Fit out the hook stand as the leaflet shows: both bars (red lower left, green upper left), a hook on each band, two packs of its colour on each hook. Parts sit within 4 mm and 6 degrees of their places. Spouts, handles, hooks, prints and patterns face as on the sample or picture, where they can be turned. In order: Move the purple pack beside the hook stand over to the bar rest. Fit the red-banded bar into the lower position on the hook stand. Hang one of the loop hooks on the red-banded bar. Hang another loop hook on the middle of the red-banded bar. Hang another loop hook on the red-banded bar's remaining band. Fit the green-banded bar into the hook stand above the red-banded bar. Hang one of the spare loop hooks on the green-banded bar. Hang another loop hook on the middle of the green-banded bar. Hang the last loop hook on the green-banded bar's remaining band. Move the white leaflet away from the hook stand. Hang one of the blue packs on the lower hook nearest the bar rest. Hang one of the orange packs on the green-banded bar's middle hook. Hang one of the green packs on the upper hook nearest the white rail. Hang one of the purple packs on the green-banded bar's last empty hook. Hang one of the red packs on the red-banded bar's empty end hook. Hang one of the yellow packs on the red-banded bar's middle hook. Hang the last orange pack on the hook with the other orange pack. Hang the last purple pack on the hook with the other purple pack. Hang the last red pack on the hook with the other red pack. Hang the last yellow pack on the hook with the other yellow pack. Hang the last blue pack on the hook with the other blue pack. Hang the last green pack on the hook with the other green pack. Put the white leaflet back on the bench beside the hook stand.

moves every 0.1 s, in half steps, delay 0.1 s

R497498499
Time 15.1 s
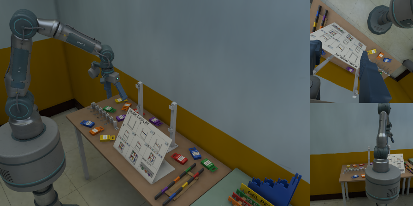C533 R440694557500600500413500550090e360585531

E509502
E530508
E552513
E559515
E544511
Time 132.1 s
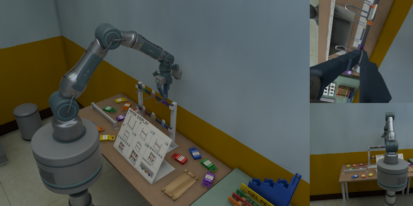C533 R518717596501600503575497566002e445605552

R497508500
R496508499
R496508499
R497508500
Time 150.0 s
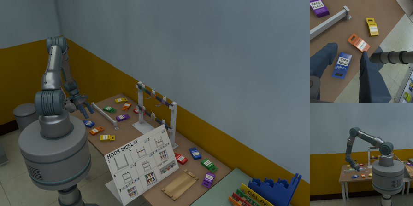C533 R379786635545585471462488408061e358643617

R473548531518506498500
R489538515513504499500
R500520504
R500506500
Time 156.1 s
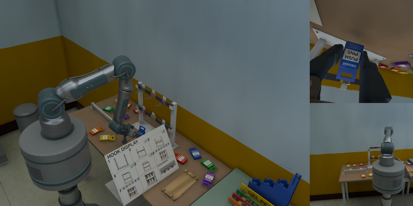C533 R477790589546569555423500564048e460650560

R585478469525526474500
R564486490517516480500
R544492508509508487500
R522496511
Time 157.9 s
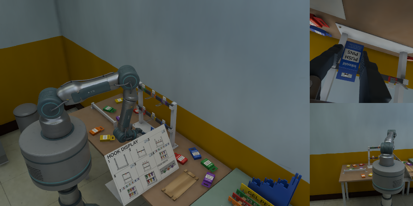C533 R495786585566550556435500576048e466660552

R515490513507500495500
R514492511
R512496510501500498500
R510500510
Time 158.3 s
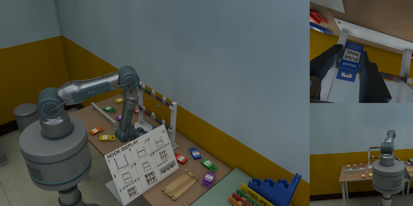C533 R499785588567546558435499576048e466661553

R510504510
R510504510
R512502510
R513500513
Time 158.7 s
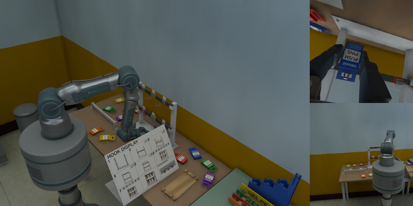C533 R502786590568546558435499576048e465662554

R517498517
R522498520
R522500520
R519500518
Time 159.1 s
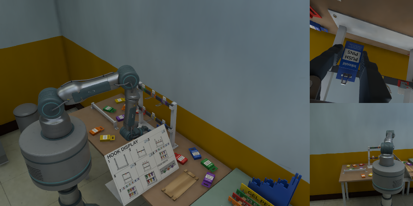C533 R506786594568546558435499576048e465662556

R509500508
R502500501
R497502497
hold
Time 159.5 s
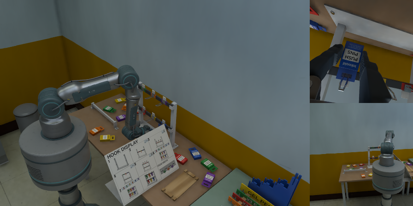C533 R508787596568546558435499576048e464663558

hold
hold
R497496500500500500514
hold
hold
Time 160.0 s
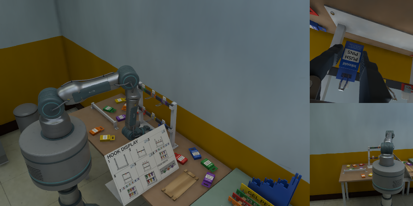C533 R508787596568546558435499576049e464663558

hold
hold
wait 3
R493494497
R484490492
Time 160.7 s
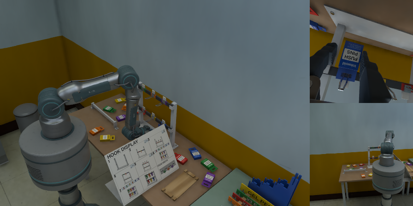C533 R508787596568546558435499576062e464663558

R467482481499500502500
R452478471496500505500
R433486469489500514500
R416502473480500522500
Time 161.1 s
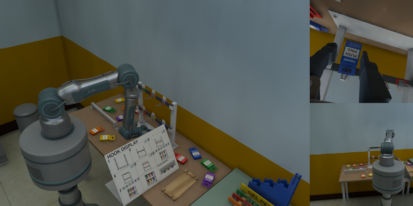C533 R502785592567548557435499576062e464660556

R392522477470498535500
R371538477460496545500
R357542478455494551500
R352538477453494552500
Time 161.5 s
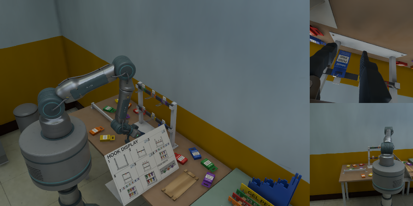C533 R482789587553572546435500576062e459649562

R351532474453492552500
R352524470453492549500
R367514473458492543500
R388506476466494536500
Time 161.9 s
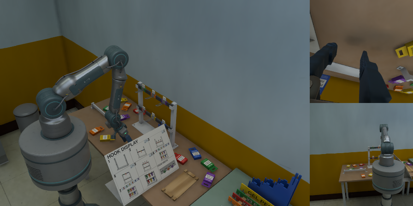C533 R452796582521596520431500573062e448641575

R419502483476496527500
R446500489485496518500
R472500494490498510500
hold
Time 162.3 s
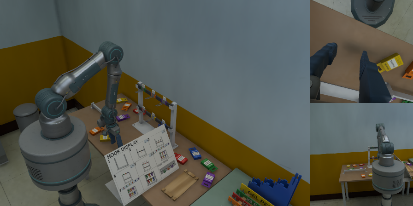C533 R434797578502600502429500570062e441639583

hold
hold
hold
hold
B502506500
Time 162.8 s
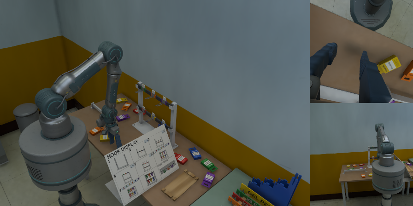C533 R433798578500600500429500570062e440639584

B506516500
B510529500
B514540500
B517549500
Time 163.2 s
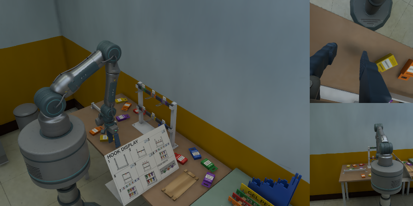C533 R429798582500600500429500570062e436639589

B519556500
B521561500
B522563500
B522563500
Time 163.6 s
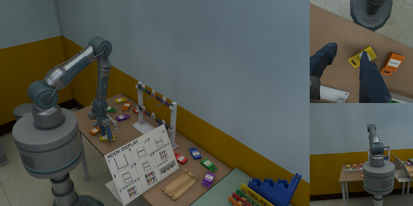C533 R413798601500600500429500570062e420639606

B520561500
B519556500
B517548500
B514539500
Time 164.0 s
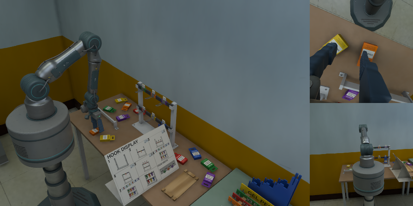C533 R395798621500600500429500570062e403639626

B509528500
B505516500
hold
hold
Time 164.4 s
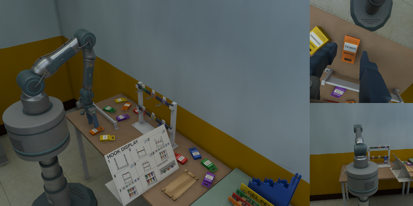C533 R386798631500600499429501570062e394639636

hold
hold
hold
R503498494
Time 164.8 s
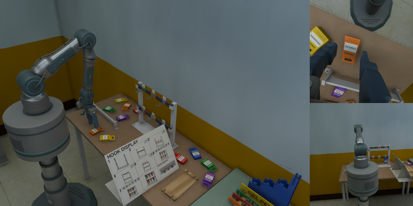C533 R387798630500600500429500570062e394639636

R507498490
R506498492
hold
hold
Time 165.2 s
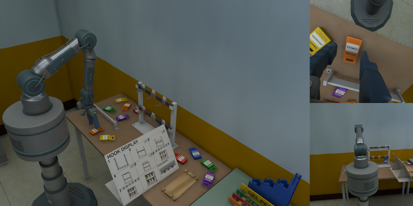C533 R388798629500600500429500570062e395639635

hold
R499498499
hold
hold
hold
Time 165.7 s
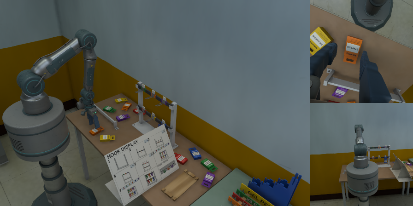C533 R388798629500600500429500570062e396639635

R500518500500498500500
R501538499501498499500
R503548497501498499500
R503544497
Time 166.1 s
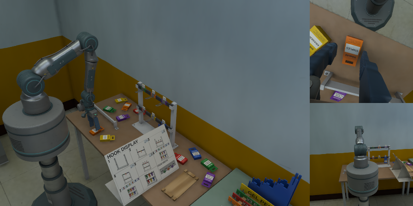C533 R389803629500600500428500569062e397643636

R500538497
R500530497
R499516499
hold
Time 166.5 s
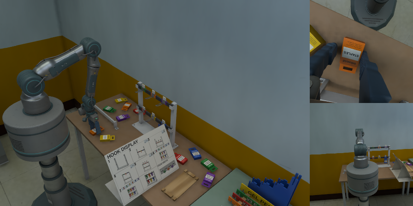C533 R390811629500600500428500569062e401652637

hold
R497496500500500500482
hold
R499498499
hold
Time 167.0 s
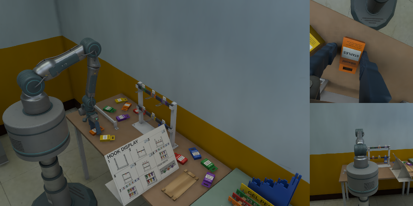C533 R389811629500600500428500569062e401653637

hold
hold
hold
hold
R499482499500500497500
